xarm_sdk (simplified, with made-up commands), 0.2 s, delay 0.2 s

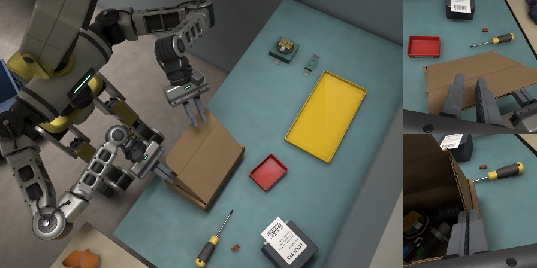R 484 -76 118, 88 -1 -47, -1 -100 -1, 2. L 493 75 275, 60 -32 -73, -47 -88 0, 16. Base. Camera 744 -248 1099, -25 32 -91, 84 55 -3
right.set_servo_cartesian([484.4, -75.7, 118.1, -178.5, -61.8, -2.0])
right.set_gripper_position(18)
left.set_servo_cartesian([492.9, 75.2, 274.6, 179.9, -42.8, -28.3])
left.set_gripper_position(127)
base.move(0.0, 0.0, 0.0)

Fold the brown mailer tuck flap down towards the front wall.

right.set_servo_cartesian([484.8, -75.6, 117.7, -178.4, -61.7, -2.0])
right.set_gripper_position(34)
left.set_servo_cartesian([474.7, 34.9, 241.2, 179.9, -43.2, -28.3])
base.move(0.2, 0.0, 0.0)
